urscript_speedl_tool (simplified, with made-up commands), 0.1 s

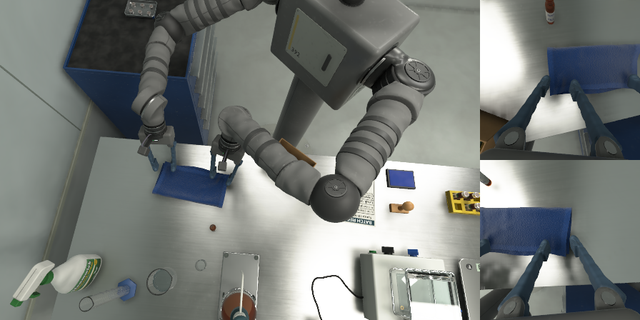R -234 889 281, -1 90 -43, -100 0 1, 44. L -36 888 243, -18 90 -39, -92 -1 40, 44. Camera 935, 3 95 32, 100 -3 0

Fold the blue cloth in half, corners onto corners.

right: speedl(in_tool([0.044, -0.001, -0.098, -0.04, 0.00, -0.02]), a=5)
right: rq_move(165)
left: speedl(in_tool([0.041, -0.004, -0.099, 0.00, 0.00, 0.00]), a=5)
left: rq_move(165)
